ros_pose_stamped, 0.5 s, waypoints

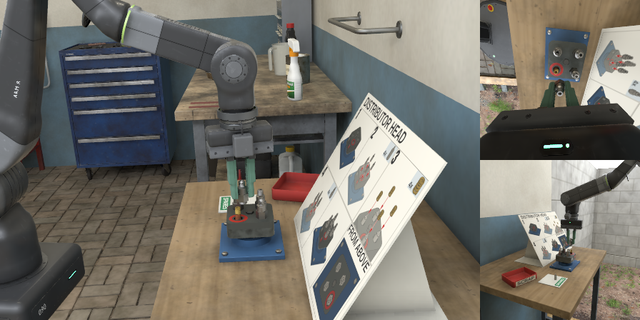R 563 -1 125, 0 1 -100, 94 33 0, 18. Base. Camera 713 -873 475, -16 94 -31, 99 15 -5
pose: {position: {x: 0.5634, y: -0.0006, z: 0.1248}, orientation: {x: -0.577, y: -0.817, z: -0.004, w: 0.001}}
gripper: {position: 0.0180}
base: {forward: 0.0000, left: 0.0000, turn_left: 0.000}

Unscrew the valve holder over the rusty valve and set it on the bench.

pose: {position: {x: 0.6015, y: -0.0493, z: 0.0803}, orientation: {x: -0.904, y: -0.427, z: -0.003, w: 0.000}}
gripper: {position: 0.0000}
base: {forward: -0.0002, left: 0.0000, turn_left: 0.000}
